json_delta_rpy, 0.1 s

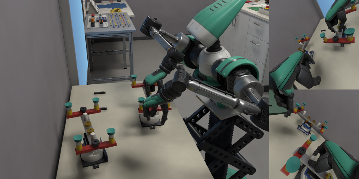R 414 97 171, 4 2 -100, 100 0 4, 3, tips 21 34 124, 16 59 125, 7 45 63, -10 43 56, -22 42 50. L 477 312 195, 0 0 -100, -65 76 0, 29, tips 16 -16 124, 15 -77 125, 6 -44 74, -10 -40 66, -21 -39 59. Base. Camera 788 1196 786, -23 -87 -44, -96 27 -3

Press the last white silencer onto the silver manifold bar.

{"right": {"position": {"x": 0.5, "y": 0.9, "z": -0.1}, "grip": 0.00}}
